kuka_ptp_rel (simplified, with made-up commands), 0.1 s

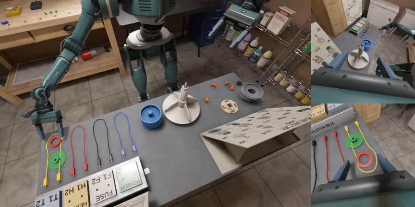R joints -16 42 32 71 -108 42 -39, 381 -661 38, 71 -15 -68, -21 -98 -1, 80. L joints 37 61 -23 124 -77 65 -26, 413 147 359, 25 -80 -55, -95 -30 0, 88. Torso joints 440. Base. Camera 792 -253 676, -53 17 -83, 35 94 -3

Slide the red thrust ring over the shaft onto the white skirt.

R: PTP_REL {A1 1.45, A2 -0.01, A3 -0.93, A4 -1.76, A5 0.31, A6 -0.42, A7 -1.11}
